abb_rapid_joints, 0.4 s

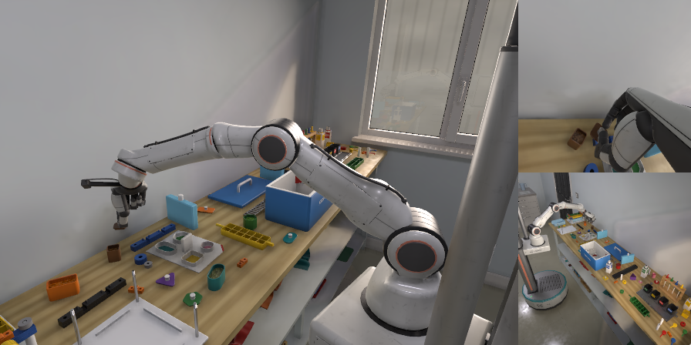R joints -26 52 57 -52 50 58, 853 304 136, 11 7 -99, 93 -35 8, 0, tips 25 51 155, 26 79 157, 10 63 94, -14 59 84, -31 58 76. Torso joints 568. Base. Camera -113 658 666, 65 -67 -35, -71 -70 2
MoveAbsJ [-26.3,52.3,57.1,-52.1,50.2,57.9], vmax, fine, tool0;
g_MoveTo 0.0;
Set_thumb [25.0,51.4,154.8];
Set_index [25.9,79.4,156.7];
Set_middle [9.5,62.7,94.3];
Set_ring [-14.0,59.5,83.9];
Set_little [-30.7,57.5,76.0];
Set_torso [568.3];
Set_base [0.0,0.0,0.0];

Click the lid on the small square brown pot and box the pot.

MoveAbsJ [-25.0,54.5,60.6,-49.6,39.6,60.0], vmax, fine, tool0;
Set_thumb [26.1,57.4,152.7];
Set_index [27.1,73.4,153.8];
Set_middle [9.5,63.7,90.3];
Set_ring [-15.0,60.5,80.9];
Set_little [-30.7,58.5,73.0];
Set_base [0.0,-0.2,0.0];
